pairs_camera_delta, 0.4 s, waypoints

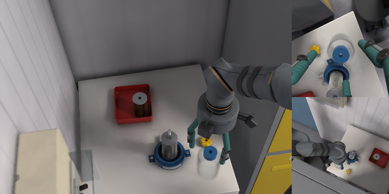R 186 138 1061, 6 60 79, 44 70 -56, 94. Camera 1089, -5 -61 -79

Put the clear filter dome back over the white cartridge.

position x=+3 y=+41 z=+52 rotation rx=-0.2 ry=+0.0 rz=+0.0
